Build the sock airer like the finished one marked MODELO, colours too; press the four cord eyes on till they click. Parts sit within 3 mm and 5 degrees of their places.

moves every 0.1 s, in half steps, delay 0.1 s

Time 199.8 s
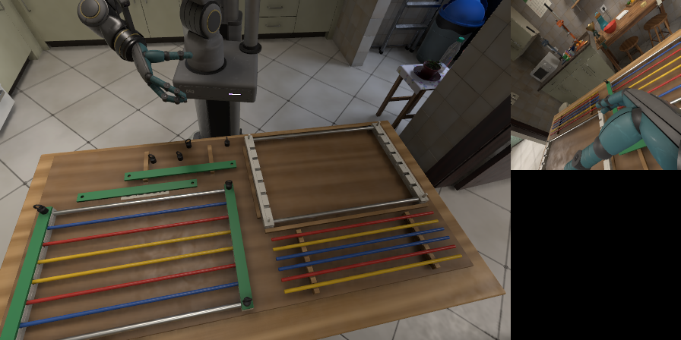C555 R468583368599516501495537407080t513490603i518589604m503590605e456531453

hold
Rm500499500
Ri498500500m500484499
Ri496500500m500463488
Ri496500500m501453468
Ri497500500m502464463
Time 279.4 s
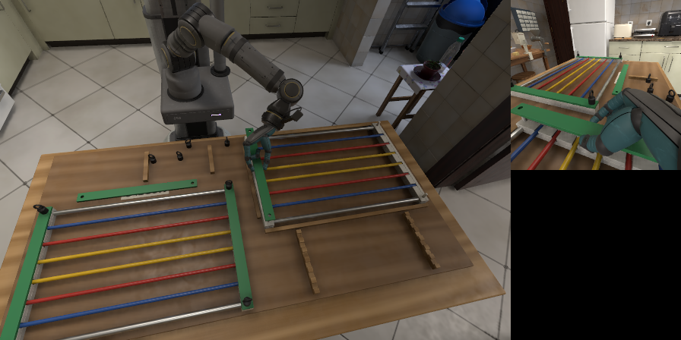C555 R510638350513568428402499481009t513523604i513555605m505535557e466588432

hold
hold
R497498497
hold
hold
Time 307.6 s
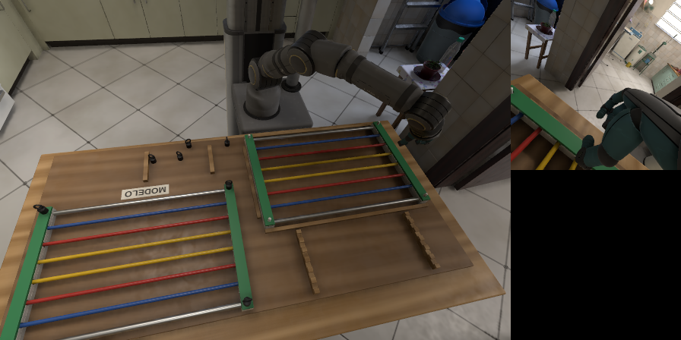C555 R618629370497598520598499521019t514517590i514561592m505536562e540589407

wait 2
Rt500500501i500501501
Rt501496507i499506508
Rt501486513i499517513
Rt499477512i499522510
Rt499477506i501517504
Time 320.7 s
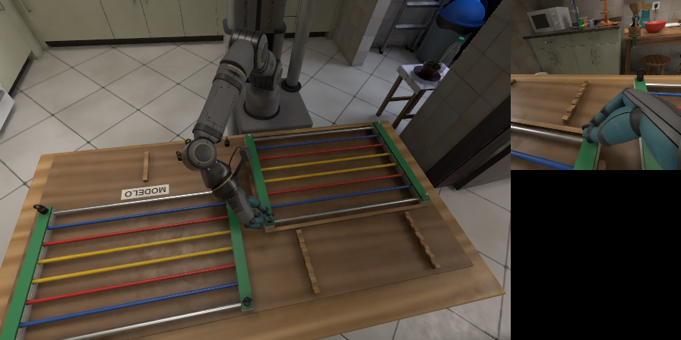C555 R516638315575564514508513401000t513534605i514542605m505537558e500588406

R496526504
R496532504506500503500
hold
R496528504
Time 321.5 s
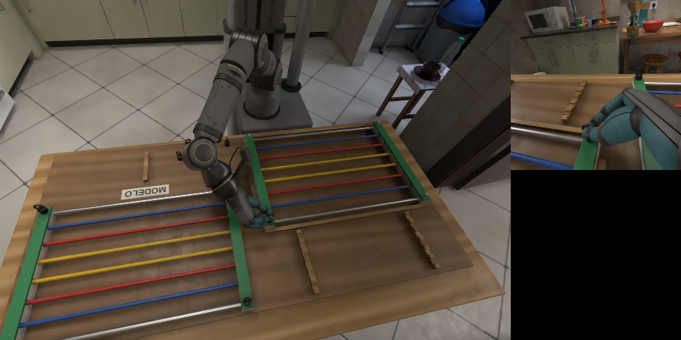C555 R516638315575564514507513401000t514534605i514541605m505537558e500588406

hold
R500490500497500500500
hold
hold
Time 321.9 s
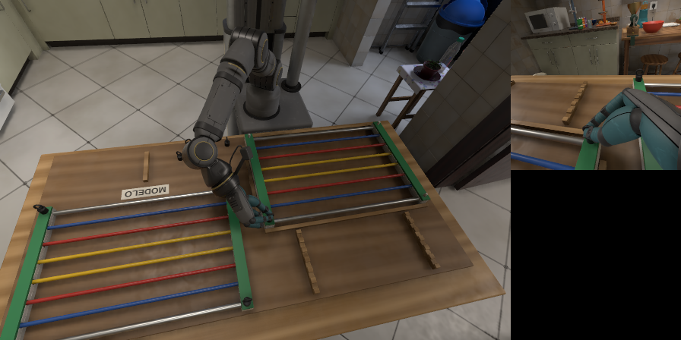C555 R516637315575564513507513401000t512534605i514542605m505537558e501587407

hold
R499500499t501503499
R499502499t500501500i500499500
R499506499t500499500i500501500
R500504500t500499500i500501500
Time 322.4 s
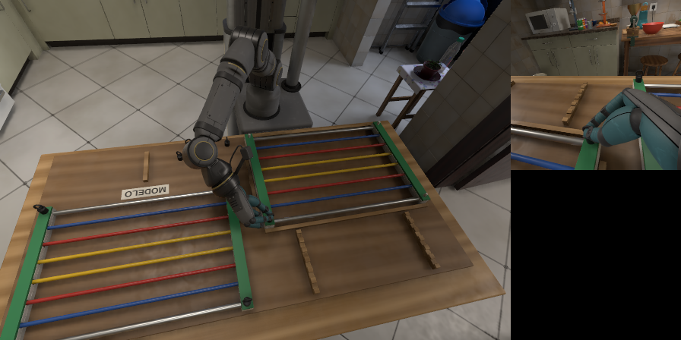C555 R516637315575564513507512401000t512533605i514543605m505537558e501587407

R500502500t501498500i500502500
R499494501t500498500i499503500
R499476501t501495500i499508500m500500501
R494454506500502500500t500494500i498514499m500500503
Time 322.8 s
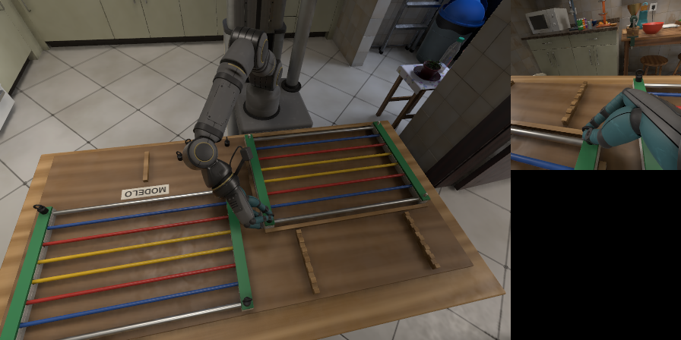C555 R516637315575564513507512401000t512531605i514543605m505537558e501587407

R475438520500506500500t501495500i499513498
R449436540501512501500i499507499
R421454560501518501500i500501501m500500502
R403474573501520501500
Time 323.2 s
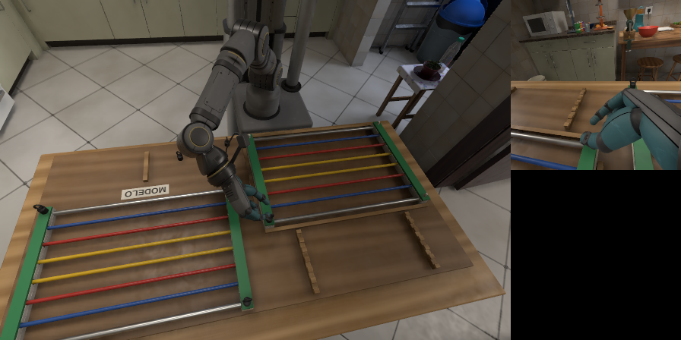C555 R512629318576565511503513401008t512525605i513555604m505537560e501583411

R395492582501522501500
R393498583500522503500
R392500585500522503500
R390500583500522503500
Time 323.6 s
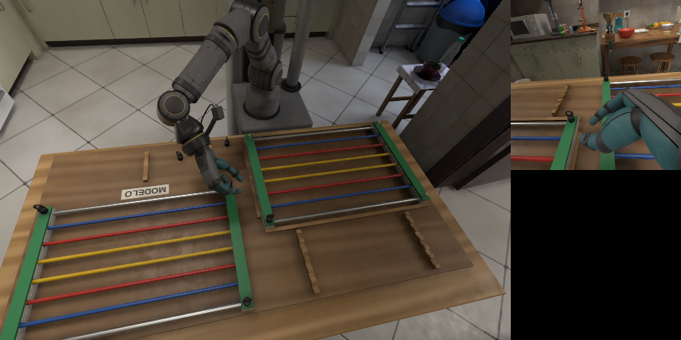C555 R495626331576565501490513401008t513525605i513554605m505536562e500577422

R390500583501522501500
R392500582501520501500
R393500583501520501500
R392498582501522501500
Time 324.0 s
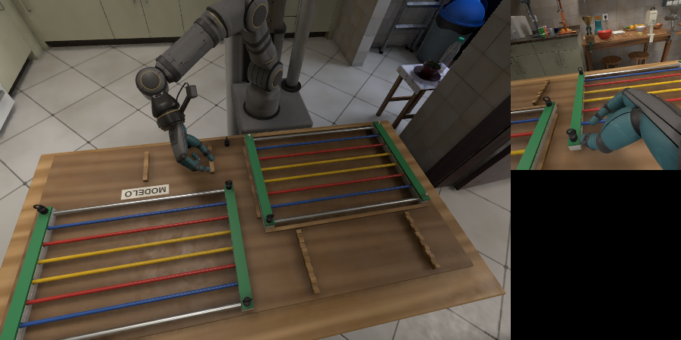C555 R476626345574566491477513404008t513525605i513554605m505536562e499574429

R392500582501522501500
R395506582501522501500
R406530573501520501500
R421554560501520501500
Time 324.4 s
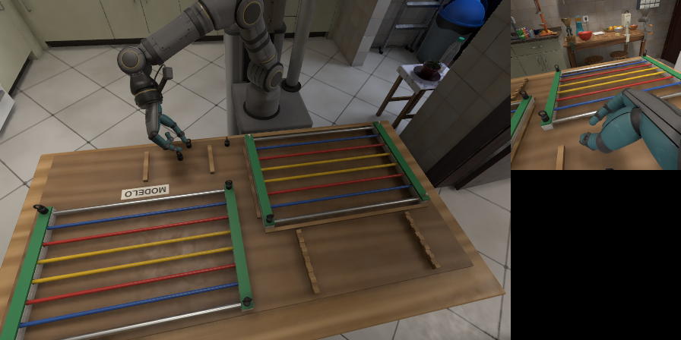C555 R457626359572567481464513407008t513525605i513554605m505536562e496574433

R450572538501516501500
R476572519501512501500
R494550506501508501500
hold
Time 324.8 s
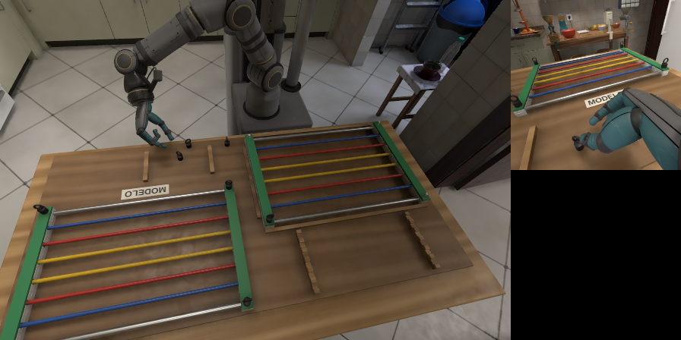C555 R447636368570567474455513412008t513525605i513554605m505536562e491575433

hold
hold
R500500497
R501502499
R507506496
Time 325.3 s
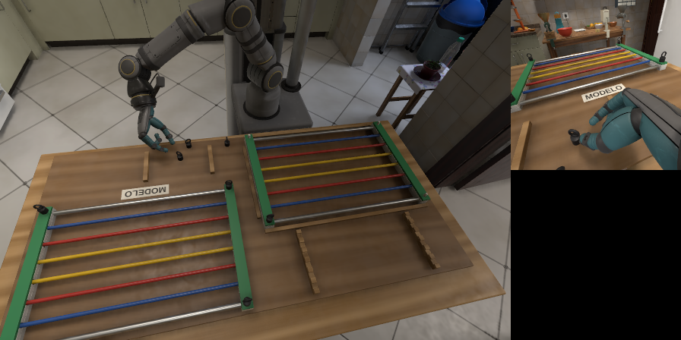C555 R447639368569567473453513413008t513525605i513554605m505536562e491575432

R515512495
R525518491
R531524488
R528522488
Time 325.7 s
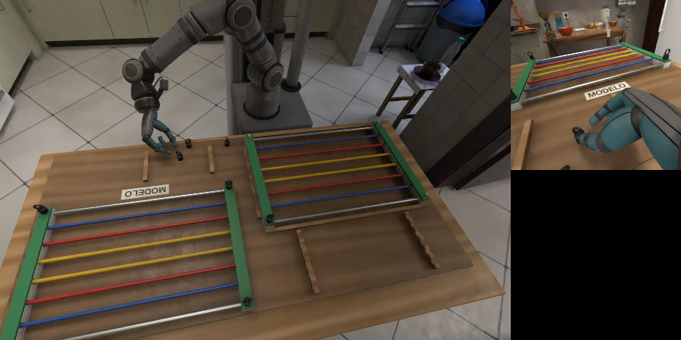C555 R449642367569567473453513413008t513525605i513554605m505536562e492575433

R521516490
hold
R506502497
hold
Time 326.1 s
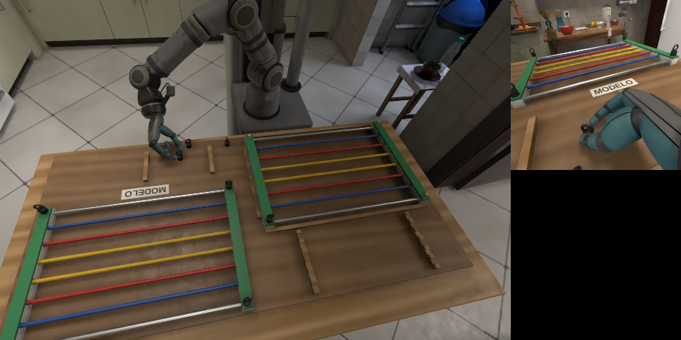C555 R453644365569567473453513413008t513525605i513554605m505536562e493575432

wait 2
Rt500507500i500495500
hold
Rt500507500i501494500
Rt500506500i501494500
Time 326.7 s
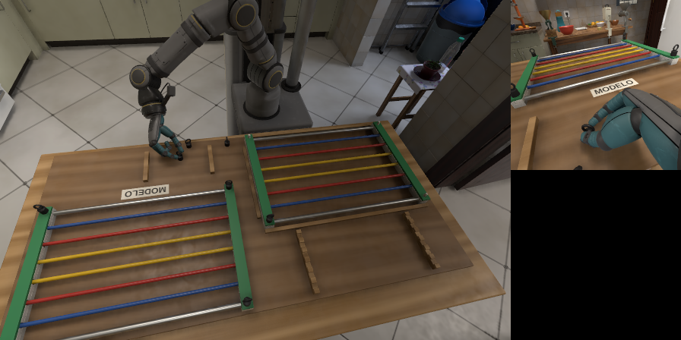C555 R453644365569567473453513413002t513529605i513551606m505536562e493575432

Rt500506500i501494500
Rt500505499i501494499
R500488500t500506498i500494498
R500466500500498500500t500506498m500500498
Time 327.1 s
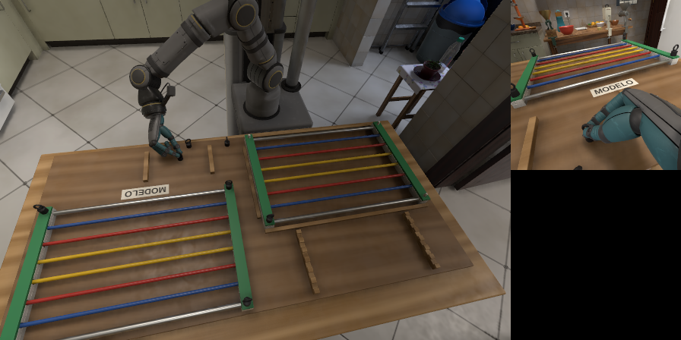C555 R453644365569568473453513413000t513535605i514545606m505536562e493575432

R507438501500492500500m500500497
R518412504500484500500i501496499
R544412512500476500500m500500498
R578436525500470500500m500500498
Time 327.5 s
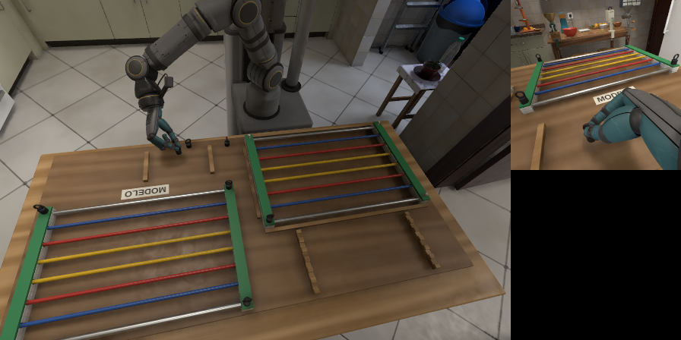C555 R454635366570568476457513411000t512536605i514544605m505537559e496573434

R608466534500466500500
R624486541500464500500
R630496543501464499500
R630500543501464499500
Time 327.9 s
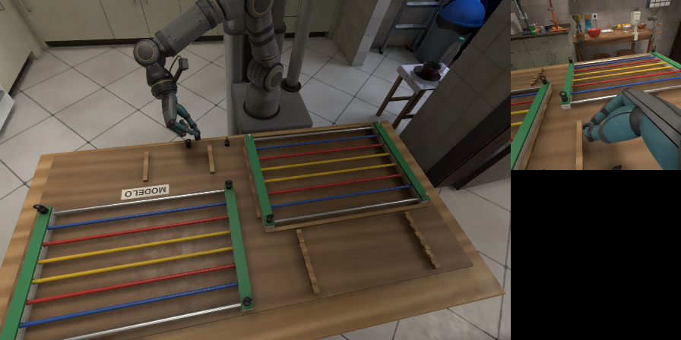C555 R470627371573568489474513404000t512536605i514544606m505537558e504569441

R630502543501464499500
R628506542500464500500
R610520535500468500500
R576540525500474500500
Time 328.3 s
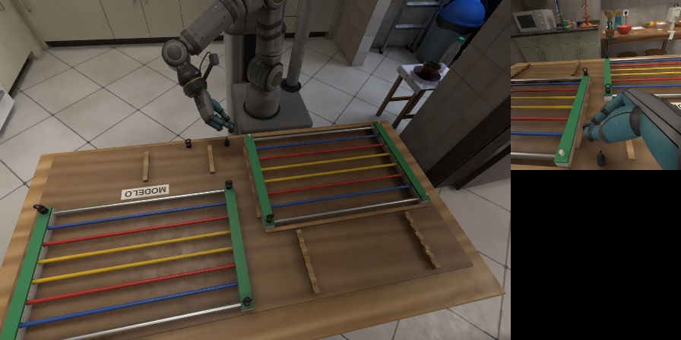C555 R492627379573568505494513401000t512536605i514544606m505537558e514567450

R541544512501482499500
hold
R506512500t502505498
hold
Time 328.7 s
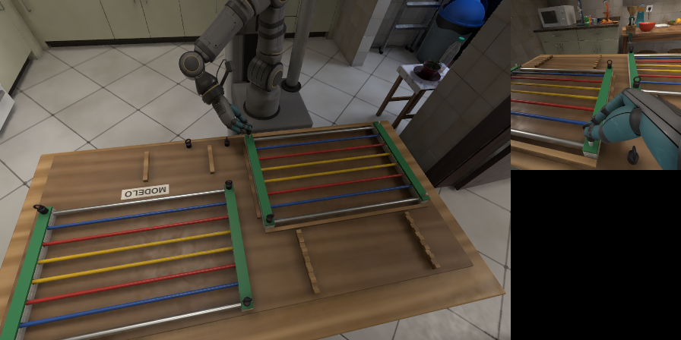C555 R502633383572568514507513401000t512536605i514544606m505537558e516567451

hold
hold
hold
hold
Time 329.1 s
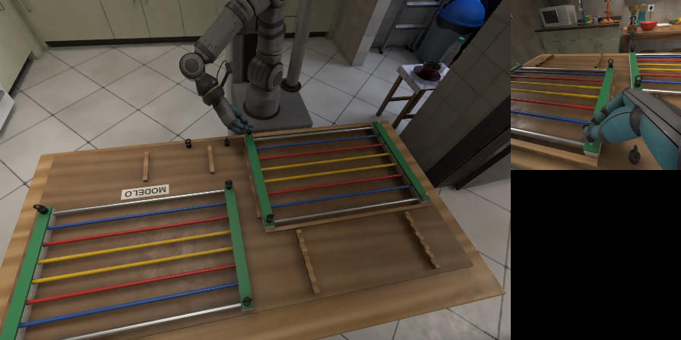C555 R503633383572567514507513401000t513536604i514544606m505537558e516567451

R500500497
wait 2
R500506500496502496500
R500510500491504495500
R500514500491504495500
R500516500
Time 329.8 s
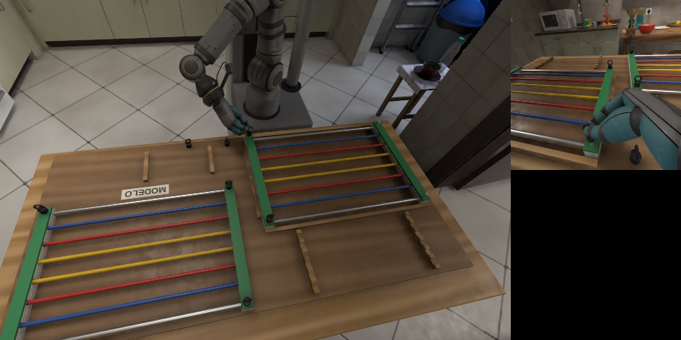C555 R503634383574566511506510401000t513536604i514544606m505537558e516567451

R500518500499500499500
R500518500
R500514500
R500510500
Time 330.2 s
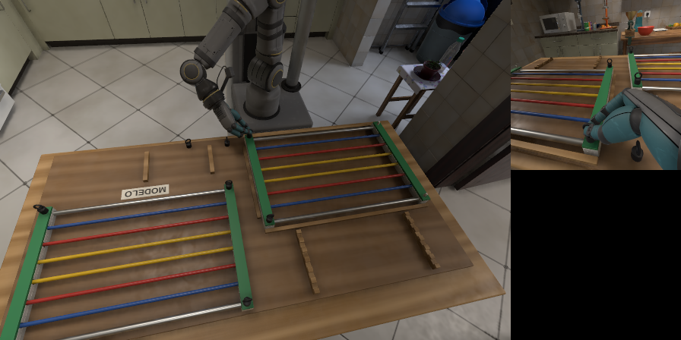C555 R503637383575566510506509401000t513536604i514544606m505537558e515567450

hold
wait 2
R501502499500502500500
R501502499500504500500
R500506500503504500500
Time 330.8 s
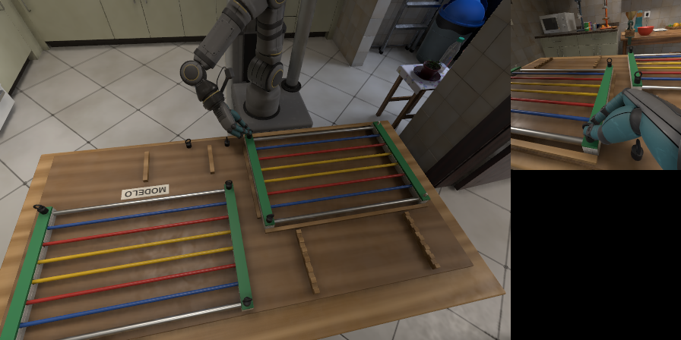C555 R503638383575566510505508400000t514536604i515544606m505537558e514567449

R500512500
R500516503504502501500t500504499
R500518503
hold
